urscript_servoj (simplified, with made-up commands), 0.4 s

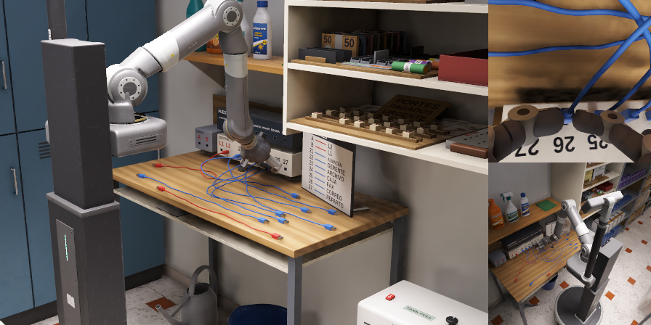R joints 14 53 9 120 -7 -42 -77, 668 11 861, 69 18 -70, -13 98 12, 7, tips 0 -18 158, 30 95 176, 0 13 161, -30 94 176. Torso joints 851. Camera -931 -1673 1544, 63 72 -27, 75 -66 0
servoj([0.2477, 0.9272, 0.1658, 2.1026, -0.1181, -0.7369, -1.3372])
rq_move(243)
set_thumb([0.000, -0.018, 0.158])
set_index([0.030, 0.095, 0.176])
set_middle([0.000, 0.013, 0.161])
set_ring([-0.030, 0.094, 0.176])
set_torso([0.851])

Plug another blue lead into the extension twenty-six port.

servoj([0.2595, 0.9383, 0.1731, 2.0756, -0.1548, -0.7216, -1.3281])
rq_move(255)
set_thumb([0.000, -0.010, 0.154])
set_index([0.030, 0.094, 0.177])
set_middle([0.000, 0.002, 0.155])
set_ring([-0.030, 0.094, 0.177])
